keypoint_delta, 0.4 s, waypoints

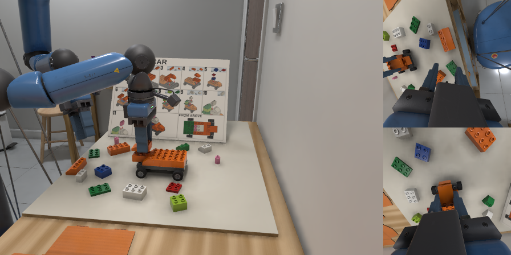R -123 309 671, 0 100 0, 12 0 99, 31. L -311 313 748, 28 90 -33, -73 42 53, 42. Base. Camera 396, 1 36 93, 100 -1 0

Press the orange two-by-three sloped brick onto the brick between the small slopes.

R501507499501499509499499490 L500500500 B500500500
